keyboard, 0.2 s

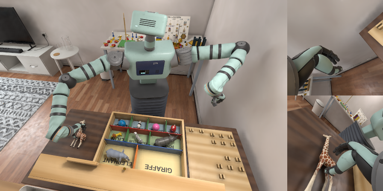R -416 775 425, 0 100 0, 38 0 93, 53, tips 13 6 105, 20 72 105, 6 73 105. L 454 657 578, -5 97 25, -98 0 -19, 15, tips 13 -25 104, 20 -53 105, 5 -53 105. Base. Camera 818, -1 71 70, 100 1 0

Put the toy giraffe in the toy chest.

R> f19 w1 x9 thumb 0 2 0 index 0 -3 0 middle 0 -3 0
